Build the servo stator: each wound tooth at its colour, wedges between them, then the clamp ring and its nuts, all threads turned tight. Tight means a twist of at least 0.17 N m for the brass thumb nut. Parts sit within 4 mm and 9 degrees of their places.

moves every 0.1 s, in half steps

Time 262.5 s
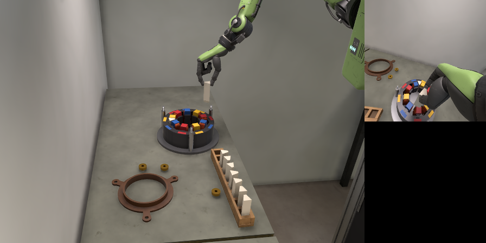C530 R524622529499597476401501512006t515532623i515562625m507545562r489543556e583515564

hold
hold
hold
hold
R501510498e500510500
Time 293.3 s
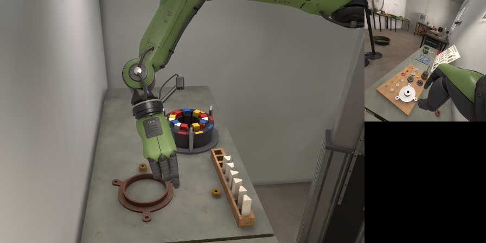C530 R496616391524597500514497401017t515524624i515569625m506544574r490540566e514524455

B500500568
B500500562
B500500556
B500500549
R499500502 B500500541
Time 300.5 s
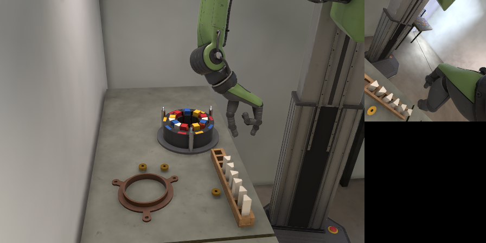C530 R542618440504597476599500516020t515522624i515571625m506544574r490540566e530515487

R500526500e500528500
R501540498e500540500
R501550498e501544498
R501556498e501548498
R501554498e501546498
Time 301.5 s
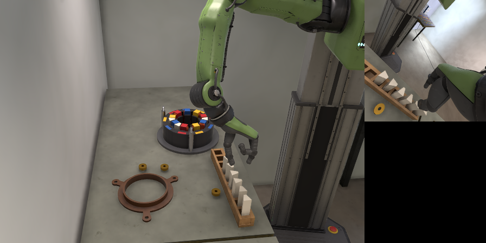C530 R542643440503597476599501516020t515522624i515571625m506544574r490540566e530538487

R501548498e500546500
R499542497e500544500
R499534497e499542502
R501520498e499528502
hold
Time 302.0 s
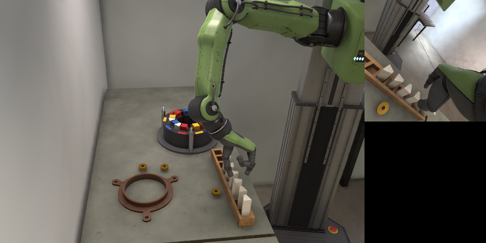C530 R542652440504597476599500516020t515522624i515571625m506544574r490540566e530549487

hold
hold
hold
R500502500
R500504500
R500516500e500516500
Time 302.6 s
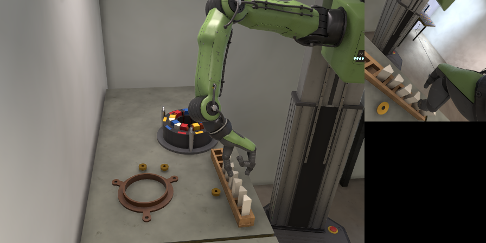C530 R542652440504597476599500516020t515522624i515571625m506544574r490540566e530549487

R500530500e500532500
R501538498e500540500
R499532497e500532500
R501518498e500518500
hold
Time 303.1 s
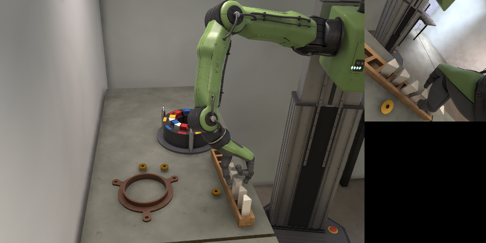C530 R542659440504597476599500516020t515522624i515571625m506544574r490540566e530557487

hold
hold
hold
Rt500505500i500496500
hold
Ri500496500
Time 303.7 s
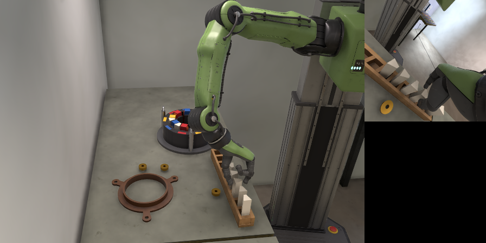C530 R542659440504597476599500516016t515526624i515569625m506544574r490540566e530557487

Rt500504500i500496500
Ri500496500
Rt500503500i500496500
Rt500503500i500496500
Rt500501500i499500500
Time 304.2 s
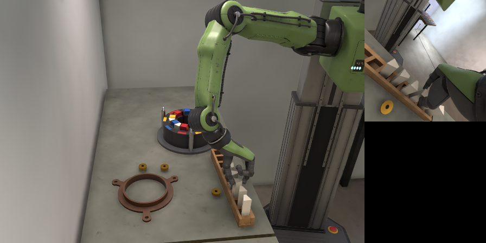C530 R542659440504597476599500516010t515529624i515564626m506544574r490540566e530557487

Rt501510497i502489497m500500499
Rt503525491i505475490m500500497r500500497
Rt505537482i508463480
Rt504537481i505463479m500500497r500500497
Rt505537481m500500497r500500497
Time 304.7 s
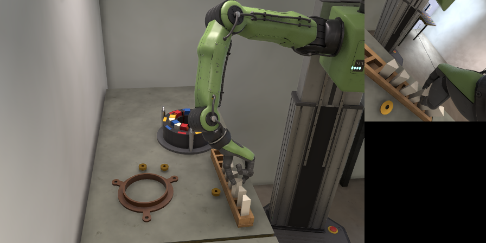C530 R542659440504597476599500516006t513532623i517562625m506544571r490540563e530557487

Rt508537481m500500497r500500497
R500500500i506464480m500500497
Rm500500497r500500497
hold
R500498500m500500497r500501497
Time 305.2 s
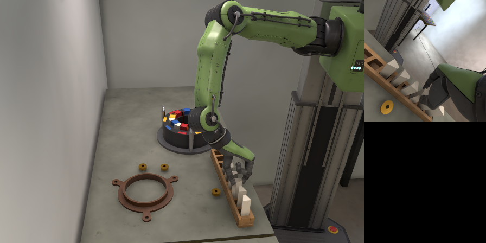C530 R542659440504597476599500516006t514532624i516562625m506544567r490540558e530557487

R500490500e500490500
R500476500m500500497e500474500
R502460501r500501499e500462500
R502448501e499454502
R501444503e499452502
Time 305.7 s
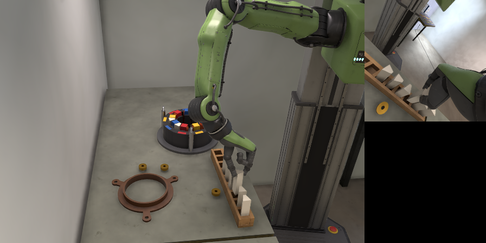C530 R542650439504597476599499516006t514532624i516562625m506544563r490542556e530549487

R501448503t508537481m500501499r499502499e499454502
R501452503e500456500
R501452503e500456500
R501450503e500454500
R501452503e500456500
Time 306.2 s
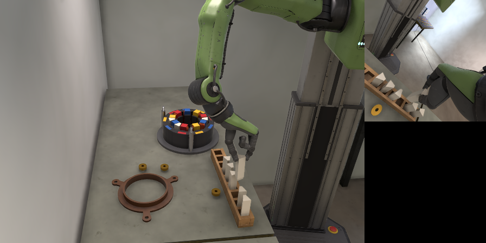C530 R542638439505597476599499516006t517532624i516562625m506545563r489544555e530537487

R499454502e500456500
R501460503e500458500
R501472503e501466498
hold
R500498500
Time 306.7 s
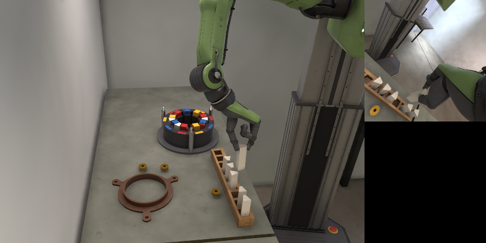C530 R542630440504597476599500516006t518532624i516562625m506545563r489544555e530527487

hold
hold
hold
hold
Rt504537481 B500500495
B501500485
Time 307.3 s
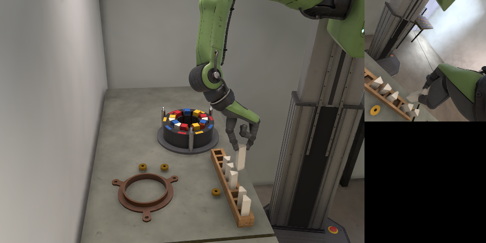C530 R541630441504597476599500515006t518532624i516562625m506545563r489544555e530527487

B502500473
R497500501 B502500463
B503500454
B503500446
R499500502 B504500438
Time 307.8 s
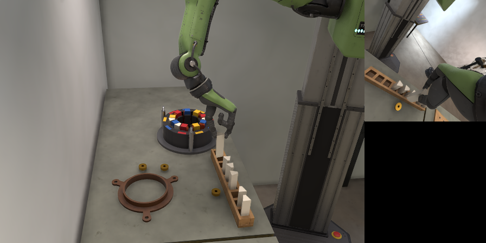C530 R527630458500597476600500499006t518532624i516562625m506545563r489544555e524527504

B504500431
Rt503537481 B505500426
B504500423
B505500420
B505500419
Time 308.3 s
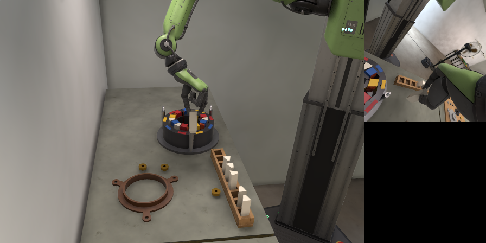C530 R511630489494597477597500474006t517532624i516562625m506545563r489544555e519528537

R502498501 B505500419
B504500421
B504500425
B505500430
B504500436
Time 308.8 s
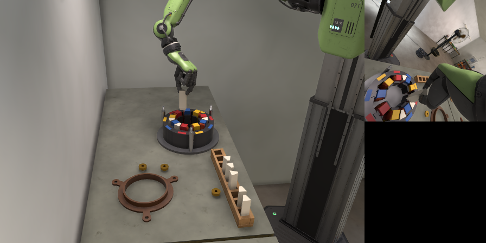C530 R503630531487597479584500446006t517532624i516562625m506545563r489544555e525528571

B504500443
B503500452
B503500461
R501500496 B502500471
B501500482
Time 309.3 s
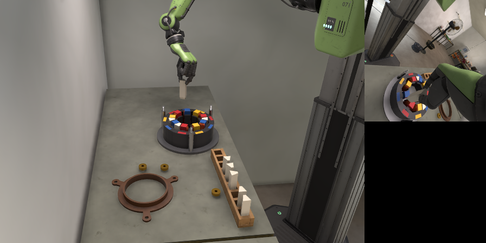C530 R504630551484597481575500434006t517532624i516562625m506545563r489544555e532528590

B500500492
R499498497
hold
hold
hold
hold
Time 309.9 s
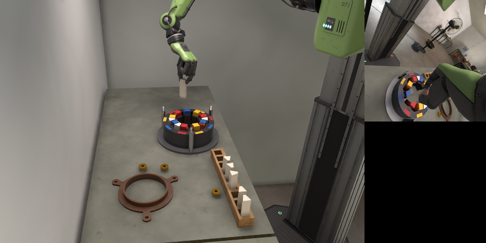C530 R504630553484597482574500433006t517532624i516562625m506545563r489544555e533527592

R500498494500508500500
R499494485502516501500
R498492478502524501500
R494490475502530501500
R494490475502532501500
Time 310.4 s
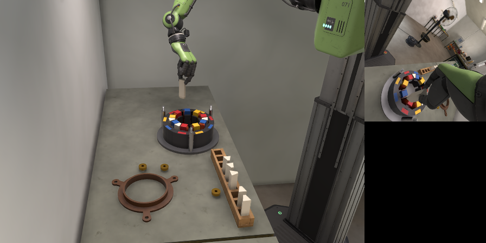C530 R503629550481597486565501424006t517532624i516562625m506545563r489544555e535526594

R494490475501530503500
R497494480499524502500t503537481
R499496487500516500500
R498496495500508500500
R499498497
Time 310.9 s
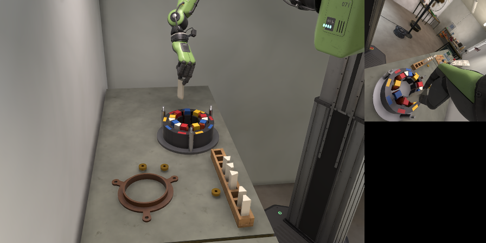C530 R502627545478597491546502411006t516532624i516562625m506545563r489544555e536524596

hold
hold
hold
hold
hold
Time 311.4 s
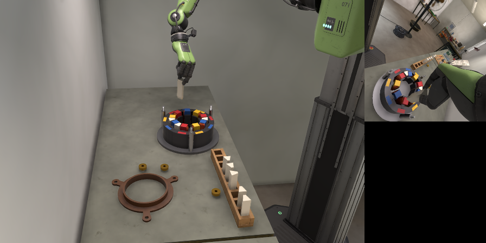C530 R502627545478597491546502411006t515532624i516562625m506545563r489544555e536524596

R500510500e500510500
R500526500e500528500
R500540500e500540500
R498544499e500544500
R499540497e500542500
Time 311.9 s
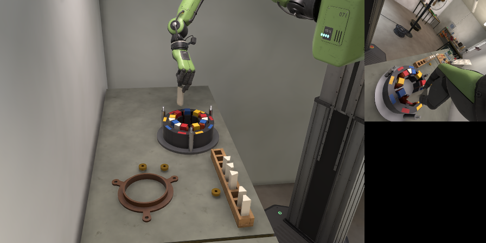C530 R502636545478597491546502411006t515532624i516562625m506545563r489544555e536532596

R499526497e500528500
hold
hold
hold
hold
hold
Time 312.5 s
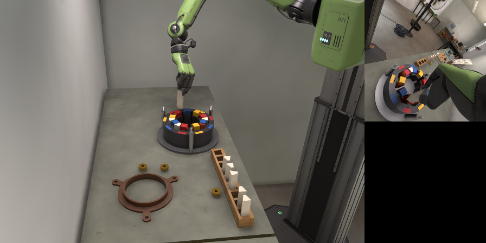C530 R501638545478597491546502411006t515532624i516562625m506545563r489544555e536535596

R502498501
R502494501
R501490498
R501492498
R500496500
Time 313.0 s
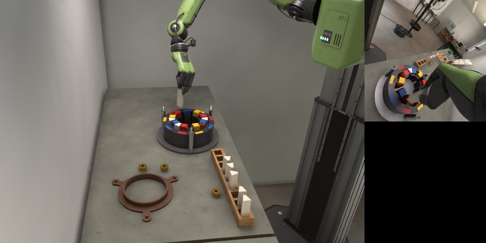C530 R502636545478597491546502411006t515532624i516562625m506545563r489544555e536534596

hold
hold
hold
R502504501500504500500
R502508501500510500500
R504510501501512498500t506537481
